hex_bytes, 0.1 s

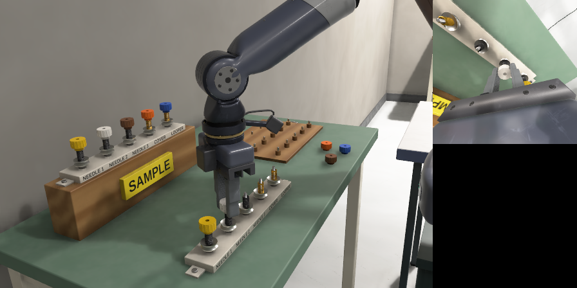R 1 345 632, 0 100 0, 45 0 -89, 25. Base. Camera 410, -2 35 94, 100 5 0

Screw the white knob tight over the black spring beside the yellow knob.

8017FF8007E47F1810AE3800800800
